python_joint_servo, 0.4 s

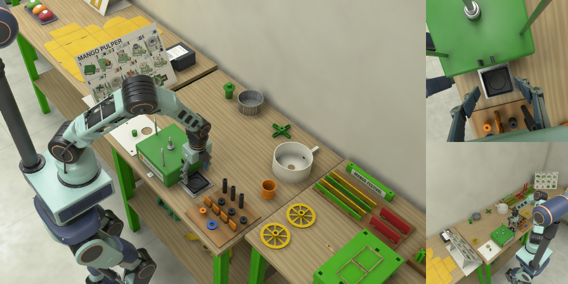R joints 56 43 36 117 -35 34 -85, 414 -157 851, 0 10 -100, 100 0 0, 92. Torso joints 383. Base. Camera -288 -1111 2264, 44 53 -72, 77 -64 0
arm.servo_j([0.973, 0.746, 0.636, 2.049, -0.619, 0.594, -1.492])
arm.gripper.move(0.092)
torso.move(0.383)
base.move(0.000, 0.000, 0.000)

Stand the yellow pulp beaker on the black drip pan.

arm.servo_j([1.088, 0.531, 0.868, 2.031, -0.422, 0.827, -1.554])
